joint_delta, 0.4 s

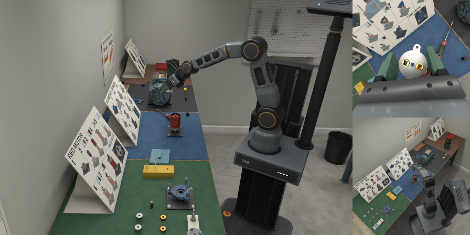R joints 91 16 104 13 14 164, 61 -565 286, 4 -71 -70, -100 -7 1, 60. Torso joints 506. Base. Camera 1317 210 840, -78 -44 -45, -51 86 4

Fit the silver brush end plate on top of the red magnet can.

R497494525491468475490 B500500500
